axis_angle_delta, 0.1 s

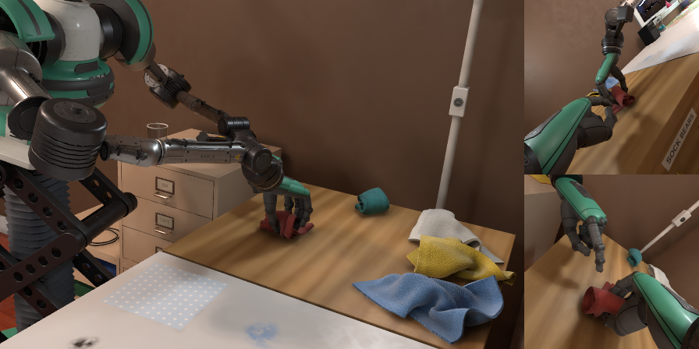R 553 8 200, 6 10 -99, 46 88 11, 18, tips 15 32 124, 21 64 126, 4 64 125, -13 59 122, -28 60 109. L 484 118 203, 32 -30 -90, -66 61 -44, 0, tips 33 -78 95, 28 -109 121, 5 -41 64, -10 -37 59, -22 -38 54. Base. Camera 748 -1023 670, -22 92 -33, 97 25 7

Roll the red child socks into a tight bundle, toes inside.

right position: 0.2 0.2 0.2; rotation: -0.89 0.46 0.00 7.0; gripper: 1.7; thumb: 0.0 -0.1 0.0; index: 0.0 -0.2 0.0; middle: 0.0 0.0 0.1; ring: 0.0 0.4 0.0; little: 0.0 0.5 0.0
left position: 0.0 0.0 0.0; thumb: 0.0 -0.1 0.0; index: 0.0 0.0 0.0; middle: 0.0 0.0 0.0; ring: 0.0 0.0 0.0; little: 0.0 0.0 0.0
base: 0.0 0.0 0.0
